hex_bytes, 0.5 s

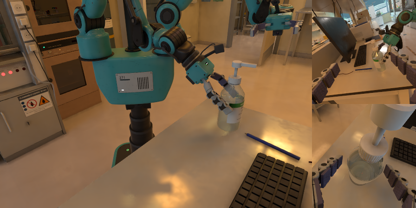R 214 304 543, 66 67 -34, -46 1 -89, 99. L 386 141 717, -55 11 -83, -82 13 56, 116. Camera 393, -2 48 87, 100 5 0

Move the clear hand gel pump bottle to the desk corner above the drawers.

802803736800800800000800800800800800800000
